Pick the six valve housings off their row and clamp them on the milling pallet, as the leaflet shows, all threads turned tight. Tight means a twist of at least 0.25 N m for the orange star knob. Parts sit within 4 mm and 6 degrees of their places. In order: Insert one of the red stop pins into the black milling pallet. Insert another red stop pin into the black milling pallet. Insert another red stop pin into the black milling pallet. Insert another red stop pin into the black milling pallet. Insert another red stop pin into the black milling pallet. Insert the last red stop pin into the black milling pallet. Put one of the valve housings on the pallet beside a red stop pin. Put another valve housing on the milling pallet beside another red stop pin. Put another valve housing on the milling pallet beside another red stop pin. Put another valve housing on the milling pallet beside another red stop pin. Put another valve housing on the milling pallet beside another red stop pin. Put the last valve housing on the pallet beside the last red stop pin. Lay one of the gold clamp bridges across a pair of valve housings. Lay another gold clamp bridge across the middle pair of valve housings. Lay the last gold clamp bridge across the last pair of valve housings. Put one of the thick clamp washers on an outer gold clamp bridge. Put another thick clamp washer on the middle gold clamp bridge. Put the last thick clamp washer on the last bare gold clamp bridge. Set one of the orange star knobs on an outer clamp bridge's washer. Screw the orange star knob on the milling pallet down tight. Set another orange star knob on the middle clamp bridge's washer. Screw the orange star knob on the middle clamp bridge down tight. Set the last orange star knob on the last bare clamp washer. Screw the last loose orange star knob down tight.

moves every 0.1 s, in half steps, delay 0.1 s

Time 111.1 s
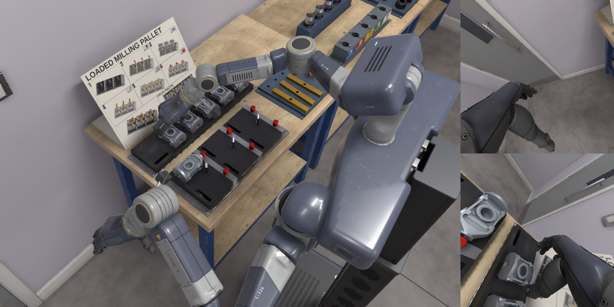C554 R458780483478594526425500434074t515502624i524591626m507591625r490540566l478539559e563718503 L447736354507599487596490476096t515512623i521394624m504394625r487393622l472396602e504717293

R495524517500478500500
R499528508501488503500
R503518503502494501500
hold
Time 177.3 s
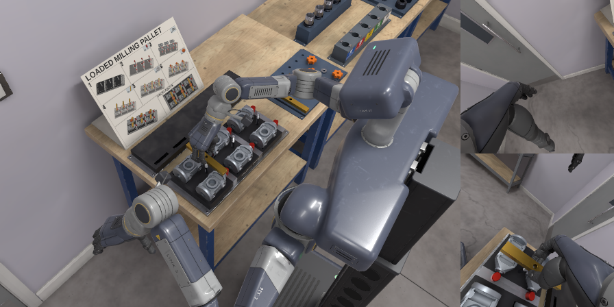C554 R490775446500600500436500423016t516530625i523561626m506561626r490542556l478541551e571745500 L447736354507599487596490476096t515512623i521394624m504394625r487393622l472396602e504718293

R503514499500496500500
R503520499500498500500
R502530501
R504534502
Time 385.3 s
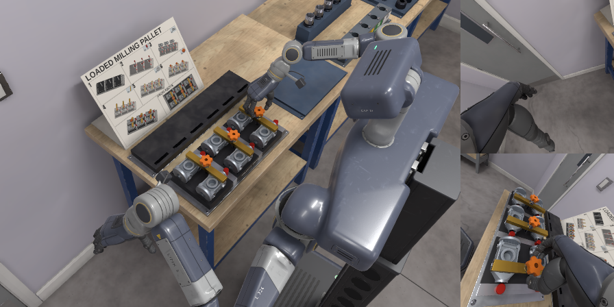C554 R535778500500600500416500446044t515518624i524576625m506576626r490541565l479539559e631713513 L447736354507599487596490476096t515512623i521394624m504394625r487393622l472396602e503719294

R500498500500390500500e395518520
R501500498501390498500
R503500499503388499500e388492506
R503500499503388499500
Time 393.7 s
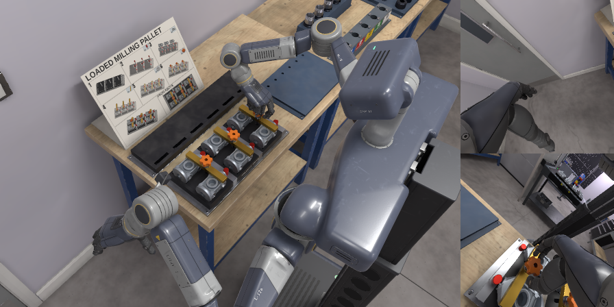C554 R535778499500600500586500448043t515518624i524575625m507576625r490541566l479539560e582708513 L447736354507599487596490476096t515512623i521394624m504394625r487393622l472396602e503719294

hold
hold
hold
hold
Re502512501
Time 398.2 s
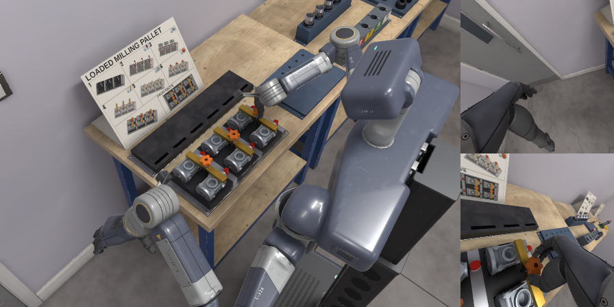C554 R535779500500600500500500600030t514524624i523570625m506569625r490543556l478542551e599718516 L447736354507599487596490476096t515512623i521394624m504394625r487393622l472396602e503719294

R500500500500454500500t500497500i500503500m500503500e540464504
R504500502501414498500t501497500i500504500m500504500e591468502
R507500499501396498500t501496500m500505500r500499504l500499501
R507498499500392500500t501496500i500502500l501497503e621460483
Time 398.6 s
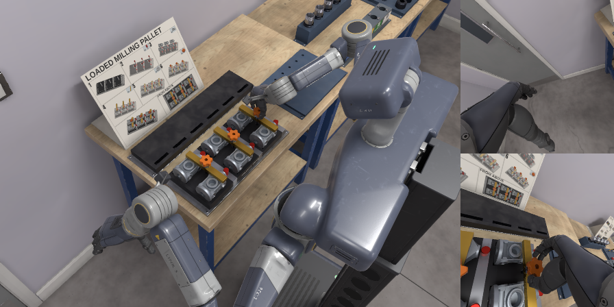C554 R534779500500600500459500591038t514520624i524574625m506573625r490543556l478542551e608712517 L447736354507599487596490476096t515512623i521394624m504394625r487393622l472396602e503719294

R504498500500398500500t501498500i500501500r501497504l501498506
R504500500498404499500i500501500r500499505l501499504
R503500499497418501500r500499505e536434476
R499498502499438502500r500501503l500500502
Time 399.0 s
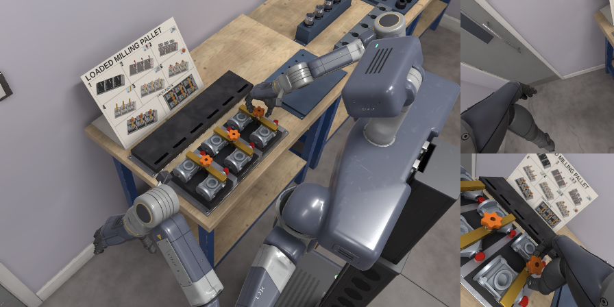C554 R535779499501600500408501539043t515517624i524575625m506576625r490540563l479540556e628702513 L447736354507599487596490476096t515512623i521394624m504394625r487393622l472396602e504718294

R501498503501448503500r500500502e507468490
R502496501499450502500l500500502e511500496
R504498502499450502500r500500501
R502498501500446500500r500500501l500500501
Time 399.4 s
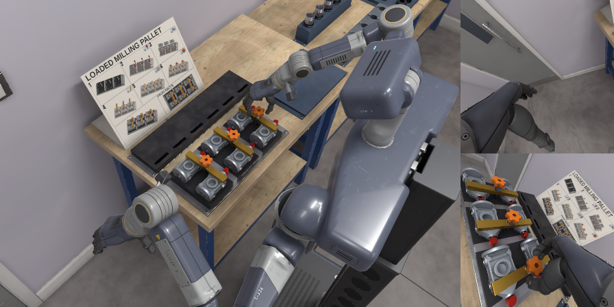C554 R535779500501600500400501500043t515517624i524576625m506576625r490540565l478540558e631694510 L447736354507599487596490475096t515512623i521394624m504394625r487393622l472396602e503719294

R502500501500444500500
R501500498499440502500l501500501
R501500498500428500500e477564512
R501500498500410500500
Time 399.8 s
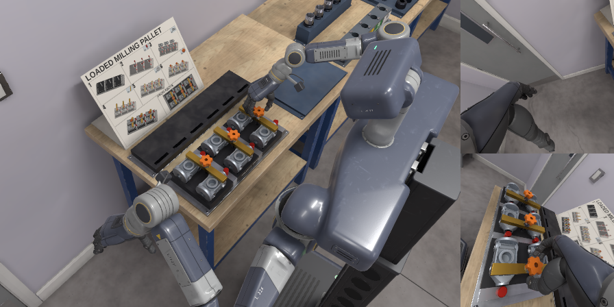C554 R535779500500600500410500457043t515517624i524576625m506576625r490540566l479540559e633709511 L447736354507599487596490476096t515512623i521394624m504394625r487393622l472396602e503719294

R501498498500396500500e423538521
R501500498500392500500
R500500500501390498500e393502517
R503500499501390498500
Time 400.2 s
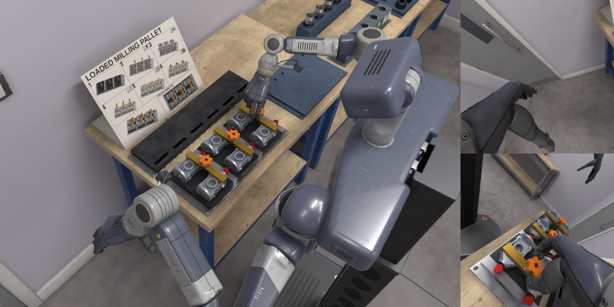C554 R535779500499600500465499406043t515517624i524576625m506576625r490540566l479540559e619718515 L447736354507599487596490476096t515512623i521394624m504394625r487393622l472396602e503719294

R503498499503392499500e388488502
R502498501503392499500
R502498501503416499500e421482492
R502500501503458499500
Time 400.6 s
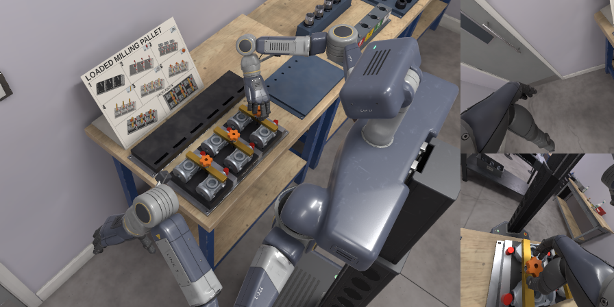C554 R535779499499600499542499409043t515517624i524576625m506576625r490540566l479540559e596716516 L447736354507599487596490476096t515512623i521394624m504394625r487393622l472396602e503719294

hold
hold
hold
hold
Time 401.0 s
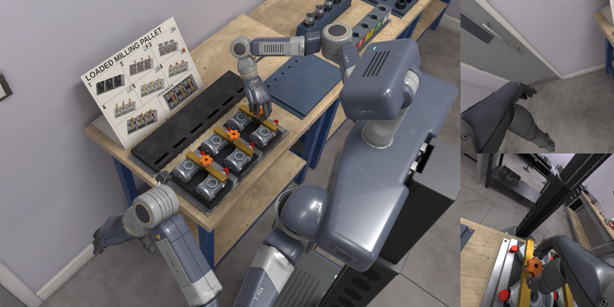C554 R535779500500600500552500414043t515517624i524576625m506576625r490540566l479540559e592715516 L447736354507599487596490476096t515512623i521394624m504394625r487393622l472396602e503719294

hold
Re496518498
Re501528498
Rt500503500i500498500m500498500e503534497
Rt500505500i500495500m500495500
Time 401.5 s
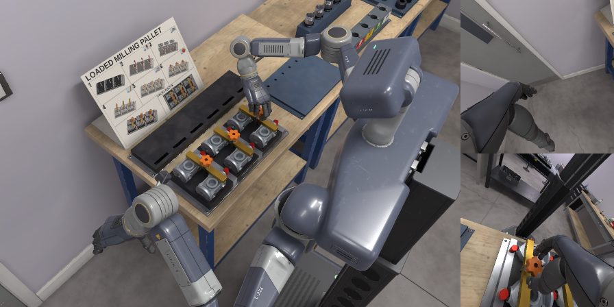C554 R535779500500600500551500414043t515517624i524576625m506576625r490540566l479540559e592718516 L447736354507599487596490476096t515512623i521394624m504394625r487393622l472396602e503718294

Rt500505500
Rt500504500i500496500m500495500
Rt500504500i500496500m500495500
Rt500499500i500495500m500495500
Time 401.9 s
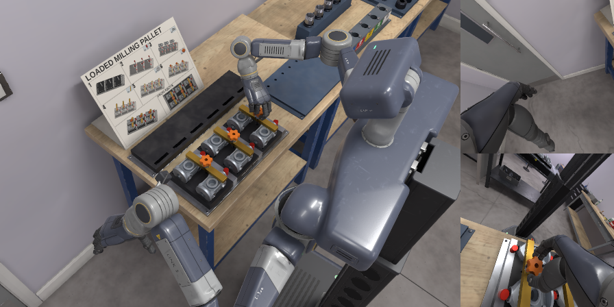C554 R535779500500600500551500414034t515522624i524571625m506571625r490540566l479540559e592720515 L447736354507599487596490476096t515512623i521394624m504394625r487393622l472396602e503719294

R503498499500502500500t501511498i499495499m500495498r500500499
R502500501500536500500t502527492i498489497m499489495r500500497l500500498
R502500501500580500500t504541483i498482494m499482492
R503500499499604502500i498481493m499482492r500500497l501500497e592524503
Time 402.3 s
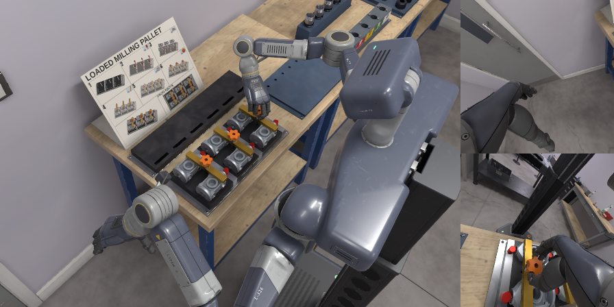C554 R535779500500600501534500406029t515525624i523569625m506568625r490540564l479540558e595721516 L447736354507599487596490476096t515512623i521394624m504394625r487393622l472396602e503719294

R503498499499608502500t505540483i497479493m499480492r500500497
R503498499500608500500i497479493r500500497l501500498e605516489
R501500498500608500500r500500497l500500498
R501500498499608502500r500500497l500500498e599498477
